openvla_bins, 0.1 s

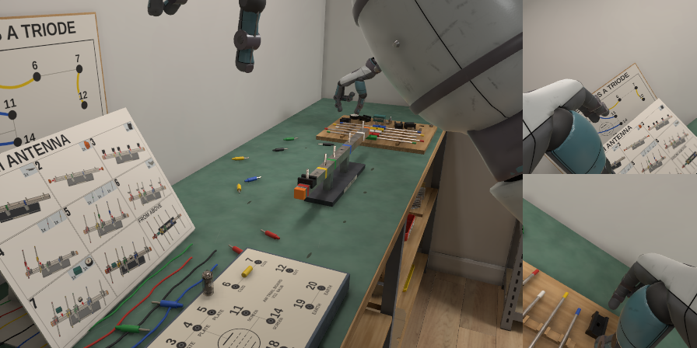R 333 -251 1795, -3 92 38, -89 -20 41, 27, tips 21 25 153, 22 91 154, 9 54 93. L -70 -180 581, -34 75 57, 72 59 -35, 119, tips 21 14 152, 30 -130 154, 6 -130 154. Base. Camera 498, 0 -93 -37

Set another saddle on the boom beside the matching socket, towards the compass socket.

127 135 131 128 128 128 59 128 128 128 128 128 128 128 128 128 128 128 128 128 128 128 255 128 128 128 128 128 128 128 128 128 128 128 128
